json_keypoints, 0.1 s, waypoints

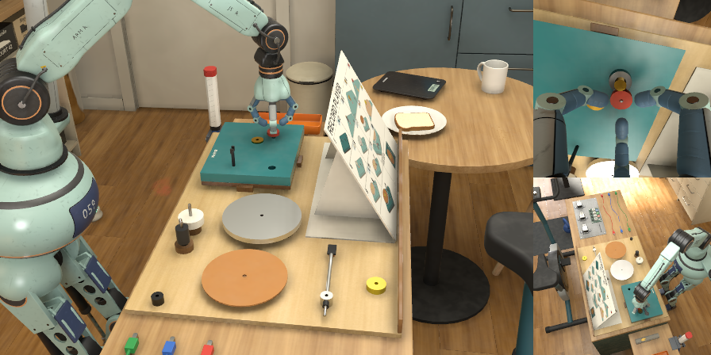R 493 280 83, 0 0 -100, 94 -35 0, 37, tips 0 -27 132, 23 13 132, -23 13 133. Base. Camera 760 -1206 869, -16 83 -53, 99 16 -5
{"arm": {"points": [493.4, 279.7, 203.3, 466.6, 289.5, 83.3, 520.3, 269.7, 83.3], "thumb": [0.0, -27.1, 132.4], "index": [23.0, 12.6, 132.5], "middle": [-23.2, 12.8, 132.6]}, "base": [0.0, 0.0, 0.000]}

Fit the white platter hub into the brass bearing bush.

{"arm": {"points": [493.1, 280.1, 203.2, 428.6, 303.6, 82.9, 558.2, 255.3, 83.5], "thumb": [0.0, -78.1, 140.6], "index": [69.0, 39.7, 141.1], "middle": [-69.3, 39.7, 141.2]}, "base": [0.0, -0.1, 0.000]}
